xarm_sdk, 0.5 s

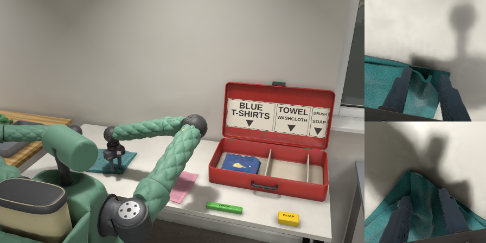R 654 159 36, 0 0 -100, -87 49 0, 36. L 613 367 36, 0 1 -100, -5 100 1, 36. Base. Camera -818 -755 1146, 85 30 -44, 32 -95 -3
right.set_servo_cartesian([653.8, 159.0, 35.9, 180.0, 0.0, -119.6])
right.set_gripper_position(281)
left.set_servo_cartesian([613.0, 367.2, 35.9, 179.7, 0.2, -176.9])
left.set_gripper_position(277)
base.move(0.0, 0.0, 0.0)

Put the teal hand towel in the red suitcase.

right.set_servo_cartesian([654.2, 160.4, 46.5, 179.9, -0.1, -122.1])
right.set_gripper_position(312)
left.set_servo_cartesian([615.8, 366.6, 46.5, 179.6, 0.2, -176.9])
left.set_gripper_position(308)
